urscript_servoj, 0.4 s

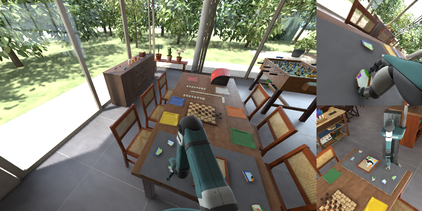R joints -15 64 126 -48 -8, 457 120 788, 5 -7 -100, 93 37 2, 31, tips 15 14 124, 15 76 125, 6 44 66. Torso joints 749. Base. Camera 26 183 1715, 79 9 -61, 11 -99 0
servoj([-0.2684, 1.1110, 2.2012, -0.8418, -0.1383])
rq_move(172)
set_thumb([0.015, 0.014, 0.124])
set_index([0.015, 0.076, 0.125])
set_middle([0.006, 0.044, 0.066])
set_torso([0.749])
set_base([0.000, 0.000, 0.0000])

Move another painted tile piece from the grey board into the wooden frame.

servoj([-0.3062, 1.1358, 2.2208, -0.9507, -0.5319])
rq_move(210)
set_thumb([0.015, 0.025, 0.123])
set_index([0.016, 0.066, 0.124])
set_middle([0.006, 0.045, 0.063])
